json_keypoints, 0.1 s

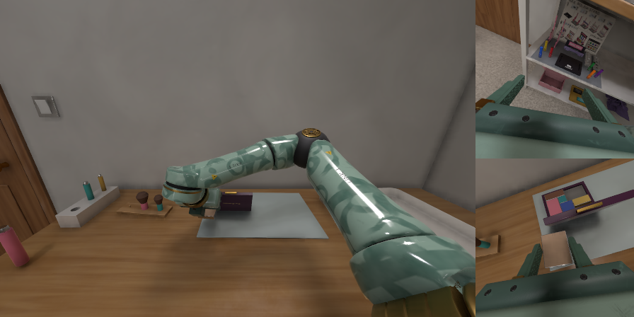R 603 -314 892, 40 -53 -75, -79 -61 1, 51. L 393 357 682, 71 -52 -48, -56 -83 7, 110. Base. Head -46 19. Camera 234 -67 1203, 66 -68 -32, -72 -69 0
{"right": {"points": [555.1, -250.1, 981.9, 631.4, -292.4, 892.2, 575.3, -335.4, 892.7]}, "left": {"points": [308.3, 419.7, 740.2, 356.7, 303.7, 687.1, 429.4, 411.1, 677.9]}, "base": [0.0, 0.0, 0.000], "head": [-0.804, 0.329]}

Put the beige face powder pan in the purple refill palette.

{"right": {"points": [534.5, -252.3, 1022.1, 615.3, -283.1, 932.4, 569.6, -331.8, 932.9]}, "left": {"points": [308.2, 419.6, 740.3, 356.6, 303.7, 687.2, 429.3, 411.1, 678.0]}, "base": [0.1, 0.0, 0.000]}
